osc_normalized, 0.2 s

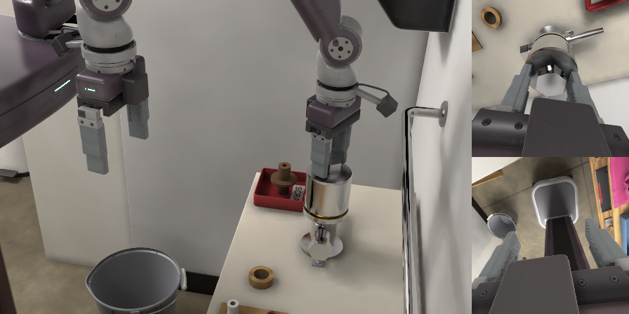R 287 13 318, 0 0 -100, 0 -100 0, 94. L 521 297 190, 0 0 -100, 28 96 0, 52. Camera 731 -605 758, -34 78 -52, 92 40 1

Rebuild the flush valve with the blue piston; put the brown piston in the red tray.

[0.001, 0.002, 0.000, 0.000, 0.000, 0.000, -1.00, 0.000, 0.003, -0.003, -0.002, 0.002, 0.004, 0.75]
